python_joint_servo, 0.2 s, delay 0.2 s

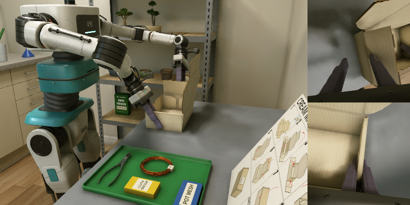R joints 81 16 -115 113 37 -83 119, 451 -52 22, 57 -7 -82, -13 -99 0, 9. L joints 70 57 -77 90 103 -68 17, 508 224 98, 7 -48 -87, -18 -87 46, 55. Torso joints 405. Base. Camera 626 -1027 454, -19 93 -32, 98 20 -1
right.servo_j([1.407, 0.273, -2.015, 1.964, 0.646, -1.449, 2.073])
right.gripper.move(0.009)
left.servo_j([1.221, 0.990, -1.345, 1.562, 1.794, -1.189, 0.297])
left.gripper.move(0.055)
torso.move(0.405)
base.move(0.000, 0.000, 0.000)

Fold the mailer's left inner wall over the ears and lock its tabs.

right.servo_j([1.408, 0.271, -2.015, 1.962, 0.649, -1.450, 2.070])
right.gripper.move(0.000)
left.servo_j([1.224, 0.925, -1.376, 1.633, 1.717, -1.138, 0.436])
left.gripper.move(0.056)
torso.move(0.403)
